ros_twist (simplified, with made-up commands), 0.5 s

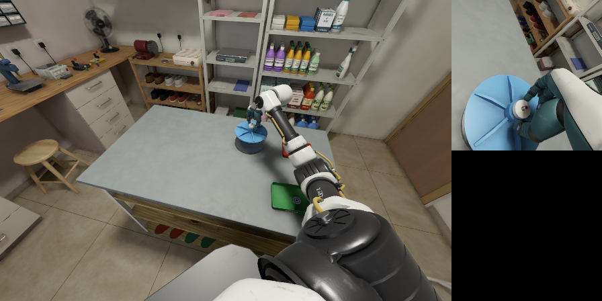R 535 -515 973, 0 0 -100, 100 -5 0, 22, tips 14 21 125, 15 73 126, 7 44 65, -10 42 58, -22 41 53. Base. Head -33 45. Camera 73 -51 1460, 57 -38 -73, -54 -84 1

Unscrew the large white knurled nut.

twist: {linear: {x: 0.000, y: -0.001, z: -0.003}, angular: {x: -0.01, y: -0.01, z: -1.86}}
gripper: {position: 0.022}
thumb: {thumb_x: 0.000, thumb_y: 0.000, thumb_z: 0.000}
index: {index_x: 0.000, index_y: 0.000, index_z: 0.000}
middle: {middle_x: -0.001, middle_y: 0.000, middle_z: 0.010}
ring: {ring_x: 0.000, ring_y: -0.002, ring_z: 0.010}
little: {little_x: 0.000, little_y: -0.001, little_z: 0.006}
cmd_vel: {linear: {x: 0.000, y: 0.000}, angular: {z: 0.000}}
head: {pan: 0.00, tilt: 0.00}
